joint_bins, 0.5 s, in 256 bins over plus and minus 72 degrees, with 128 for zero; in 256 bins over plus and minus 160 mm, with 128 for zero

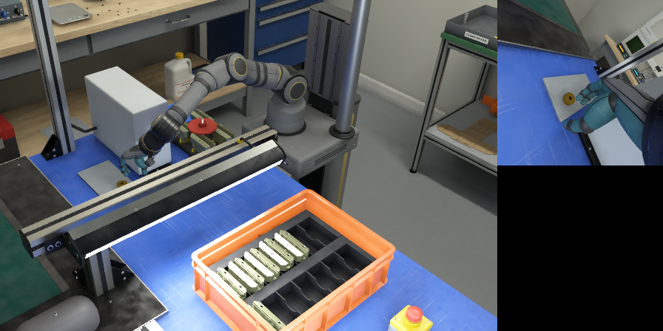R joints 10 57 37 55 -71 77 92, 644 -29 69, -3 -4 -100, 45 -89 2, 42, tips 13 12 104, 18 66 105, 4 67 105. Torso joints 512. Base. Camera 1262 1124 1051, -55 -59 -59, -75 66 3

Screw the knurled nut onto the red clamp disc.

129 136 127 115 129 124 117 134 128 128 128 128 128 128 128 128 128 128 128 128 128
